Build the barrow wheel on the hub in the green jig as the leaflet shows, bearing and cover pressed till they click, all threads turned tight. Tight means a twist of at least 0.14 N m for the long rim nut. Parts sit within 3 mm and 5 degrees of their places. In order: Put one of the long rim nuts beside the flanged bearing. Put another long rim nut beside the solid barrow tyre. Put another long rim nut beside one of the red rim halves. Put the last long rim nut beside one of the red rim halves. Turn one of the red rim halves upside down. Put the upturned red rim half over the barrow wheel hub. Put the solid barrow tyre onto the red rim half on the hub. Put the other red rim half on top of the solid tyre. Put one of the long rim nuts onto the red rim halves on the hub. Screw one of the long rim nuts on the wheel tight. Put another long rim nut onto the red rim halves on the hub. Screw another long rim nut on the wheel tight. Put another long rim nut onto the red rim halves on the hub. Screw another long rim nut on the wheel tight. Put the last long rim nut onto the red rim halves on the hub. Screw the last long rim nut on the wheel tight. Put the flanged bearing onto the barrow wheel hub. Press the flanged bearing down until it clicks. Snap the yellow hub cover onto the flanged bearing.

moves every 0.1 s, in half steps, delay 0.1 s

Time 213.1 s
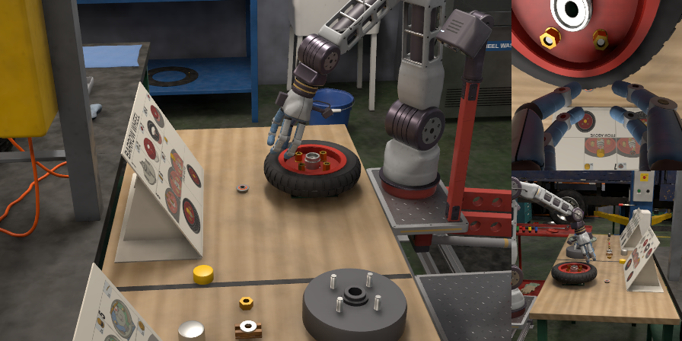C527 R507683634466594495512499401039t518473647i518528647m482526646r482474646e600587687

R395550507504504469500
R417576506504504469500
R439590504503504473500
R462584501502504479500
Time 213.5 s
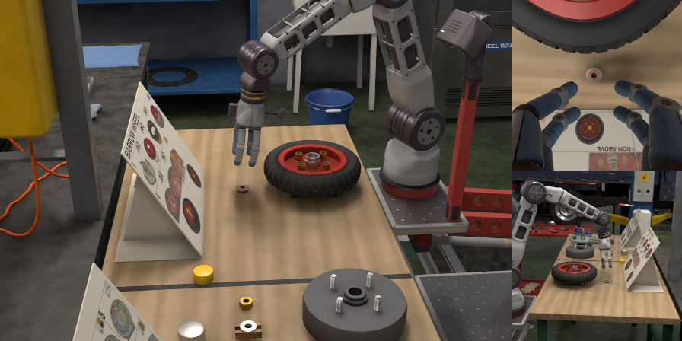C527 R485693636488599499509500400045t518470647i518530647m482530646r482470646e572594674

R478564501502502486500
R491534501
R497512501501500498500
hold
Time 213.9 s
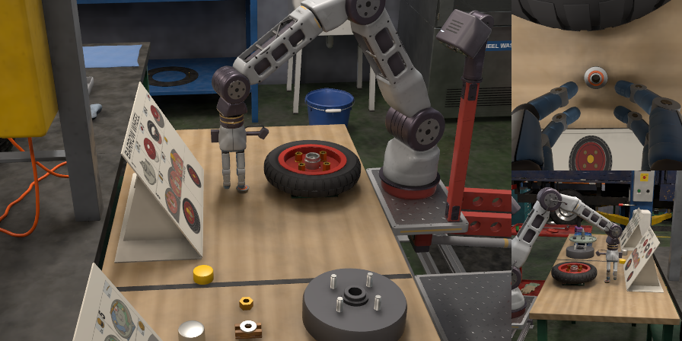C527 R480707636500600500507500400045t518470647i518530647m482530646r482470646e558601670

hold
R504512500
R506526501500502500500
R504532502
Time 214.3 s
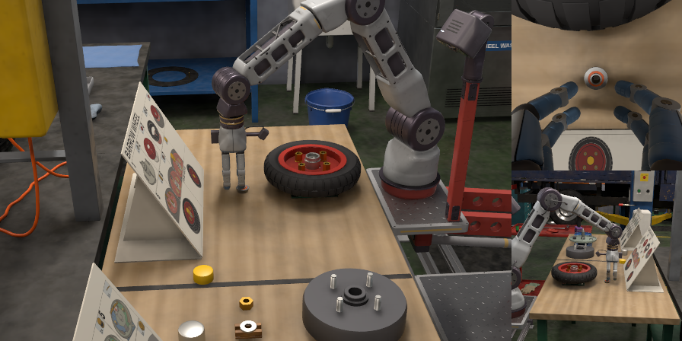C527 R480707636500600500507500400045t518470647i518530647m482530646r482470646e558601670

R502528501
R500516500
hold
hold
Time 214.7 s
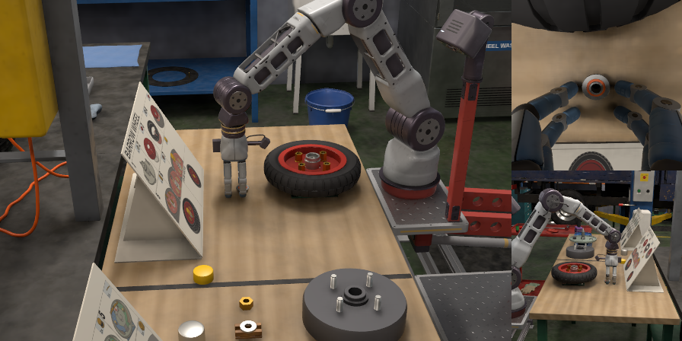C527 R481713637500600500506500400044t518470647i518530647m482530646r482470646e556602669

Rt500503500i500496500m500497500r500503500
Rt500505500i500495500m500495500r500505500
Rt500505500i500495500
Rt500505500i500495500m500495500r500505500
Rt500505500i500495500m500495500r500505500
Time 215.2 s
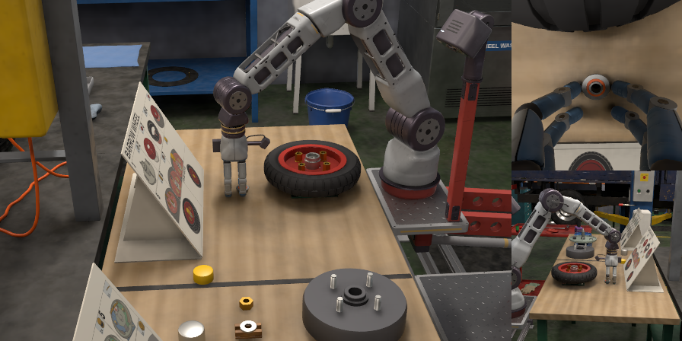C527 R481713637500600500506500400035t518474647i518526647m482526646r482474646e556602669

Rr500505500
Rt500502499i500497499m500498499r500502499
Rt500501499
Rt500503499i500494498m500497499r500502499
Ri500495499m500498500r500502500
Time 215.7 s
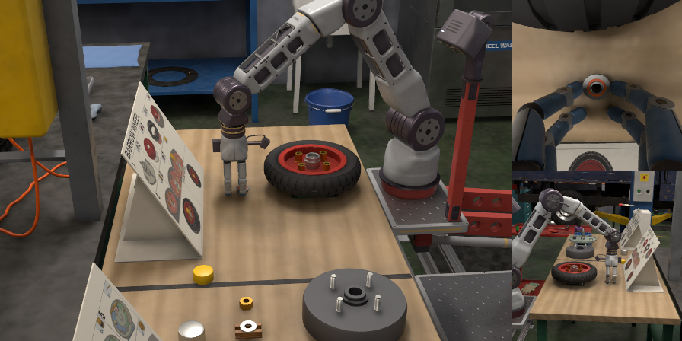C527 R481713637500600500506500400031t518477646i518523646m482521645r482479645e556602669

hold
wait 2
R500488500
R500474500
R502464501
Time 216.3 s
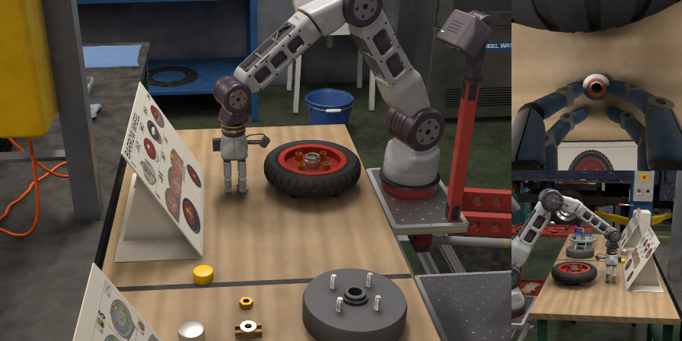C527 R481712637500600500506500400031t518477647i518523647m482520646r482480646e556602669

R504460500
R511446500
R519430502
R535412504
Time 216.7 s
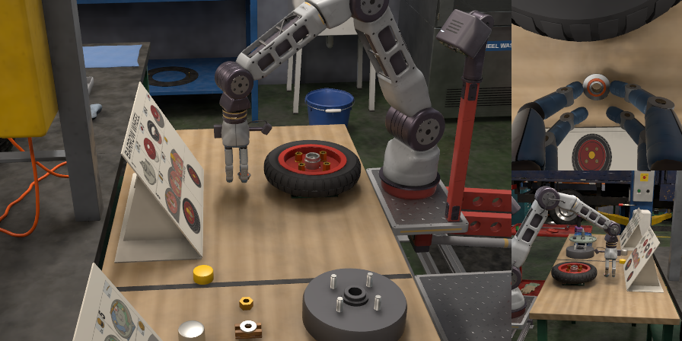C527 R482701637500600500506500400031t518477647i518523647m482520646r482480646e560600671

R553408508
R582428511
R606456513
R616480513
